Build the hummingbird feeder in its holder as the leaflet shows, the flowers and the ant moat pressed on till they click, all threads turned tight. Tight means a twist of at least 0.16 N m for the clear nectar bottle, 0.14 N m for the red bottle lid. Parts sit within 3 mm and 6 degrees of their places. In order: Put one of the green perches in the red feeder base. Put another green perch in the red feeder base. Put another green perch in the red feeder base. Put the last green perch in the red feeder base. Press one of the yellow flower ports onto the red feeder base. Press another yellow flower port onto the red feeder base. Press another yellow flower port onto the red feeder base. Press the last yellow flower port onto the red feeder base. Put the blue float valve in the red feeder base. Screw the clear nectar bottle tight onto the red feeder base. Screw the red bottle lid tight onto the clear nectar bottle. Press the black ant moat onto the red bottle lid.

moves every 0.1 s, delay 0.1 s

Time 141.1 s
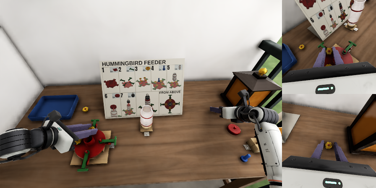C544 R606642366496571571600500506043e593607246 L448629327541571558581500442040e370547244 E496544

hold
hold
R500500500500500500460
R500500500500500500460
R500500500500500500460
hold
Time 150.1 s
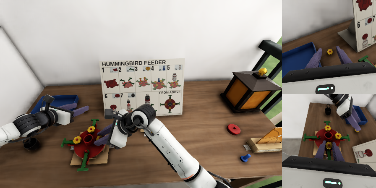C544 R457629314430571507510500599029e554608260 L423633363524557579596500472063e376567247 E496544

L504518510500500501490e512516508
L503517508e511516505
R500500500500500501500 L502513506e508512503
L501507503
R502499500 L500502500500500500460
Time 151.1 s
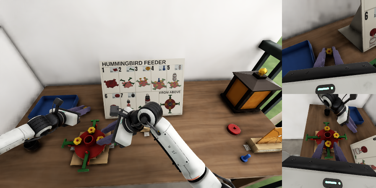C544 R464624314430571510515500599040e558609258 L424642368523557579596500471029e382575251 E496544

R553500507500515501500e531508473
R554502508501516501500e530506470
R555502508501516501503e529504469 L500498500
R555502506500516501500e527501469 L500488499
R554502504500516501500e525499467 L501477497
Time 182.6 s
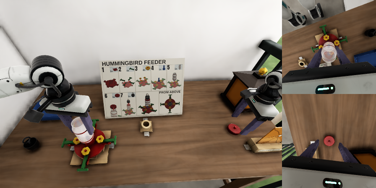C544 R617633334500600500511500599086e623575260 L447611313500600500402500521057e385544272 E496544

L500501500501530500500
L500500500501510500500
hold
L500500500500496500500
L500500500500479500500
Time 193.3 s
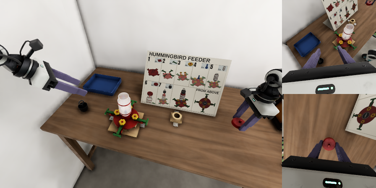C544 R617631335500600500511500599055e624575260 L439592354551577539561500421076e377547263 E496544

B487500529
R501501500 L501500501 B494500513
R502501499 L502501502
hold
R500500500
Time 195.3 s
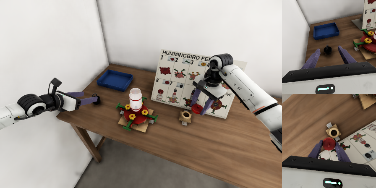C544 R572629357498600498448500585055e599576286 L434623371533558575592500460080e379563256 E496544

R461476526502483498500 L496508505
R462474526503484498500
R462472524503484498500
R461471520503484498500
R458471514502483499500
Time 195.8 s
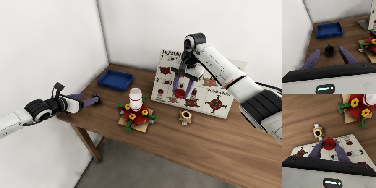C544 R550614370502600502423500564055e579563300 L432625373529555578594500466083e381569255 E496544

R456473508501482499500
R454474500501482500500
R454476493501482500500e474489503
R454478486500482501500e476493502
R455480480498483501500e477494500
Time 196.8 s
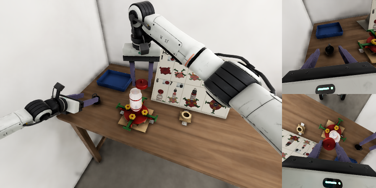C544 R501591357501600502400501503055e552546305 L432626373529555578594500465083e381569255 E496544

R489515493
R497514498499499501500
hold
hold
hold
hold
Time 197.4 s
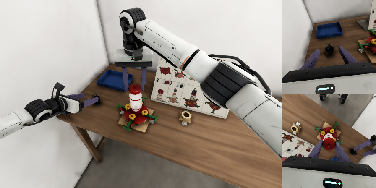C544 R496595354499600500400499496055e549546305 L432626373529555578594500465083e381569255 E496544

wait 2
R501504501500500499500
R501508501
R500509500
R501508500
hold
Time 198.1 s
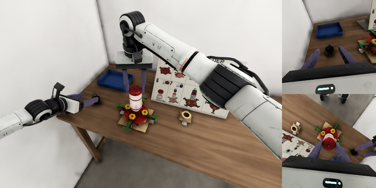C544 R496597354500600500400500496055e549547305 L432626373529555578594500466083e381569255 E496544

hold
hold
R500503500500521500500
R500503500500543500500
R500503500500550500500
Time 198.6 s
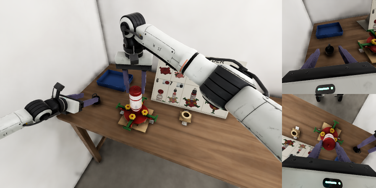C544 R496598354500600500402500518055e549548305 L432626373529555578594500466083e381569255 E496544

R500503500500550500500
R500503500500550500500
R500503500500550500500e497508498
R500503501500550500500
R500503501500551500500
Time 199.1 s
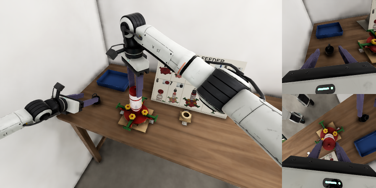C544 R496598354500600500458500591055e548550304 L432626373529555578594500465083e381569255 E496544

R500503500500551500500
R500503500500550500500
R500503501500550500500
R499503501500551500500e502499500
R499503501500551500500
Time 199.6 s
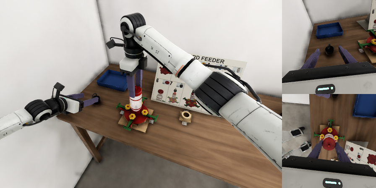C544 R496598354500600499550500587055e547552304 L432625373529555578594500465083e381569255 E496544

R500503501500550501500
R500503501501550500500e503502500
R500503501500551500500
R500503501500551501500
R500503501500551500500e501501500
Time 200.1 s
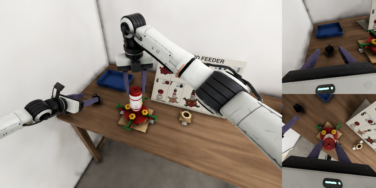C544 R496598354500600500600500509055e548551304 L432625373529555578594500465083e381569255 E496544

R500503501500550500500
R500503501500550500500
R500503501500551500500e501501500
R500503501500551500500
R500503501500550500500
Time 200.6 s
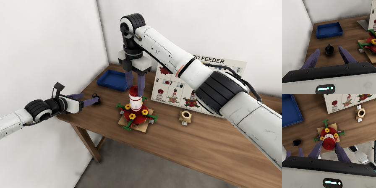C544 R496598354500600500564500424055e547551304 L433625373529555578594500465083e381569255 E496544

R500503501501550500500e502501500
R501503501501551500500
R501503501500548501511
R500503501500529500500
R500502501500510500500
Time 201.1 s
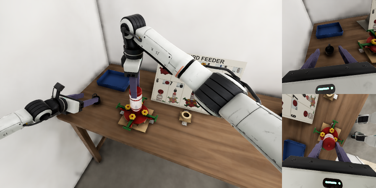C544 R496599354500600500481500402055e547552304 L432626373529555578594500465083e381569255 E496544

hold
R500500500501497500500
R500500500501478500500
R500500500500458500500
R500500500500449500500
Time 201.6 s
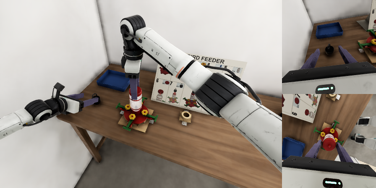C544 R496599354500600501501501400066e548553303 L433626373529555578594500465083e381569255 E496544

R500500500500448500500
R500500500500448500500
R500500500500448500500
R500500500500447500500
R500500500500447500500
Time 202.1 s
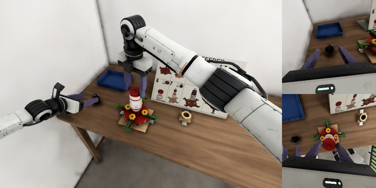C544 R496599354500600500585500447066e550549304 L432626373529555578594500465083e381569255 E496544

R500500500500448500500
R500499500500448500500
R500500500500448500500
R500500500500448500500
R500500500500448500500e501499500
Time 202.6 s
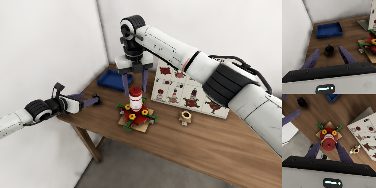C544 R496599354500600500590500543066e551546305 L432626373529555578594500465083e381569255 E496544

R500500500500448500500
R500500500500448500500
R500500501500448500500
R500500500500448500500
R500500500500448500500
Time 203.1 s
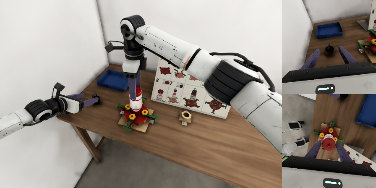C544 R496599354500600500512500599066e551545305 L432626373529555578594500465083e381569255 E496544

R500500500499448500500
R500500500499448500500
R500500500500447500500
R500500500500447500500e501502499
R500500500500448500500
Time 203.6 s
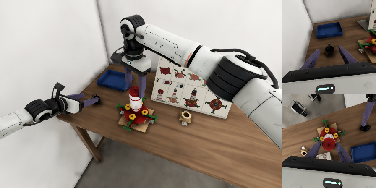C544 R496599354500600500422500563066e552542305 L432626373529555578594500465083e381569255 E496544

R499500500500448500500
R500500500500448500500
R500500500500452500500
R500500500500470500500
hold
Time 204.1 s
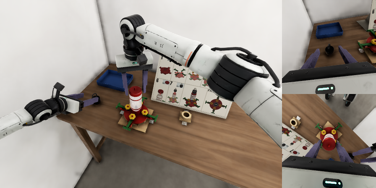C544 R496599354500600500403500475066e552542306 L432625373529555578594500465083e381569255 E496544

hold
R501500500500500500486
hold
R500500500
hold
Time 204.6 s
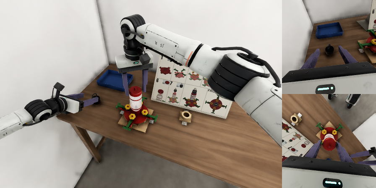C544 R496599354500600500404500471066e552541306 L432625373529555578594500465083e381569255 E496544

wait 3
R500500500500500500496
hold
hold
R500500500500522500500
R500500500500544500500
R500500500500551500500
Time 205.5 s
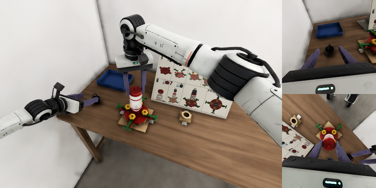C544 R496599354500600500401500484055e552541306 L432626373529555578594500465083e381569255 E496544

R500500500500551500500
R500500500500551500500
R500500500500552500500
R500500500500552500500e499506499
R500500500500551500500
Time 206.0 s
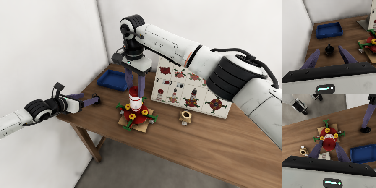C544 R496599354500600500433501574055e552542305 L432626373529555578594500465083e381569255 E496544

R500500500500551500500
R500500500500552500500
R500500500500552500500
R500500500501551500500
R500500501501551500500
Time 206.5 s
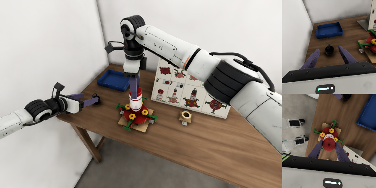C544 R496599354500600499525501597055e551545305 L432626373529555578594500465083e381569255 E496544

R500500501500551500500
R500500501500551500500e498505499
R500500500501552500500
R499500500501552500500
R500500501500551500500
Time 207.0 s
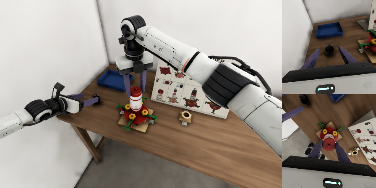C544 R496600354500600500595500532055e551547305 L432626373529555578594500465083e381569255 E496544

R500500501500551500500
R500500500501551500500
R500500500501551500500e497508499
R500500501500552500500
R499500500500552500500
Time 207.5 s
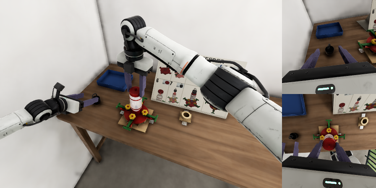C544 R496600354500600500579500439055e550550304 L432626373529555578594500465083e381569255 E496544

R500500500500548500500
R500500500500530500500
R500500501500512500500
hold
hold
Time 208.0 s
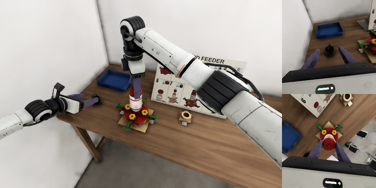C544 R496600354500600500526500404055e548551304 L432626373529555578594500465083e381569255 E496544

R500500501501502500517 L503506507500500500491
L505513513500500500485
L506518515
L506520515500500500482
L505520513
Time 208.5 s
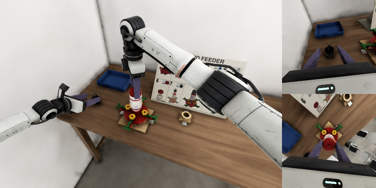C544 R496600354500600500526500403055e548551304 L434631378529555578594500465068e385572259 E496544

R500498500 L504517511
R500489499 L503516509
R501480500500499500500 L502514508
R509487507501496496500 L501509504
R518501515502492491500 L500502501500500500477
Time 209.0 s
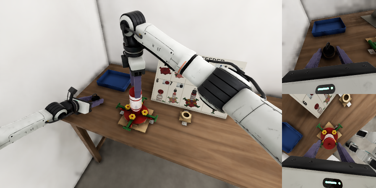C544 R496595355500600501525501403072e548548304 L436641384529555578594500465065e392575266 E496544

R524513520504490488500
R527521522505489488500
R527521521506487488500
R526517518506486489500
R524512513506486490500 L500500500
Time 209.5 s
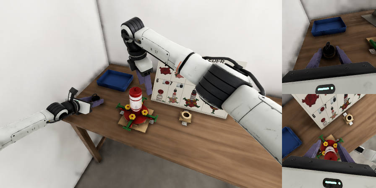C544 R509602365520597510544500410072e547547304 L436641384529555578594500465050e393575266 E496544

R523507509506486491500
R523502506505485493500
R521498504505484494500 L500498500500500500490
R520495502505484494500 L501488500
R519493500505484495500e534506498 L503476499e491492497
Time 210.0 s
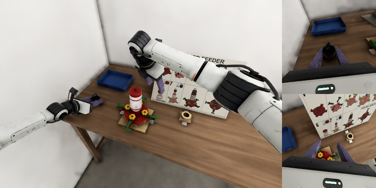C544 R522605370529591528568501427072e561552305 L437641384529555578594500465049e393575266 E496544

R519491498505484495500 L512466495500502500500e488488497
R518489496505483496500 L523461490500505500500e488486496
R517488496505483497500 L530459487500507500500e491486498
R517488495505484497500 L535460485500507500500e493487500
R516488494506484497500 L537462484500508500500e495487503
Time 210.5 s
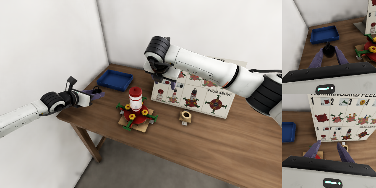C544 R532600369525585547588500453072e582553303 L445622380534555576591500460049e387569264 E496544

R516488493506483498500 L537463484500508500500e497487505
R515488493505483498500 L538463483500508499500
R515489492506484498500 L540464483500508500500
R514490491506484499500 L541466483500509500500
R513491490506483500500 L542469482500509500500
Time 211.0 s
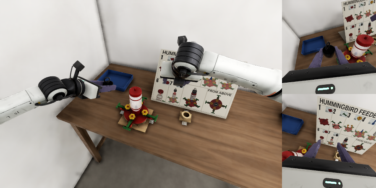C544 R541593365511577562599500483072e603551294 L466601371544555571585500447049e386563267 E496544

R512492489507483500500 L542471481500509500500
R511493488507484500500 L544472480500510500500e510489515
R510495487507484501500 L544474480500510499500e512488516
R509497485508484501500 L541479481500509499500
R508498483508484502500 L528496487500506500500
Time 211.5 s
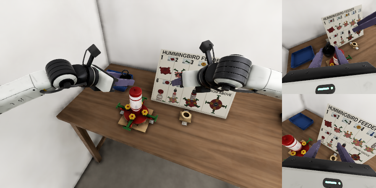C544 R548589358489568572599500516072e623550277 L490585360556555562574500432049e392557275 E496544

R507499482507485502500 L513512494500503500500
R505499485506488502500 L504513498
R503499490505491502500
R502499495502495501500
hold
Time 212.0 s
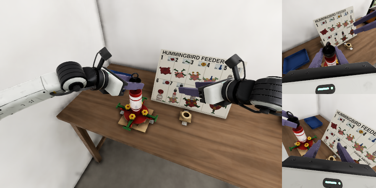C544 R551588350468557575592500540072e635546257 L498587356560555558570500428049e395559277 E496544

hold
hold
hold
hold
hold
L500505501
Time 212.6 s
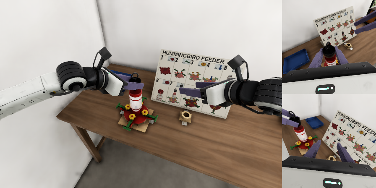C544 R551588350467558575591500541072e635546256 L498587356560555558570500428049e395559277 E496544

L500510501499500500500
L500511500
L500510500
L500507500
hold
